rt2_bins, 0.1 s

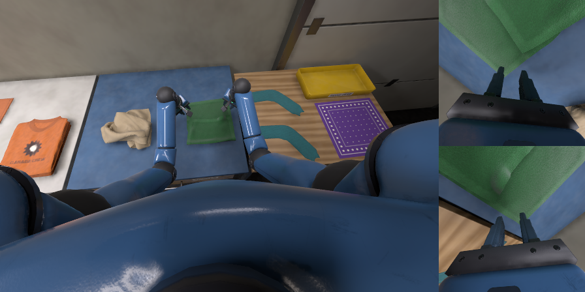R 625 -116 886, 35 15 -92, 49 81 32, 34. L 615 132 886, 36 -15 -92, -49 81 -33, 34. Base. Head -6 67. Camera 88 -6 1570, 38 -4 -92, -11 -99 0

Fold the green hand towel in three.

0 131 128 128 137 130 118 162 131 128 128 120 130 138 163 128 128 128 128 128
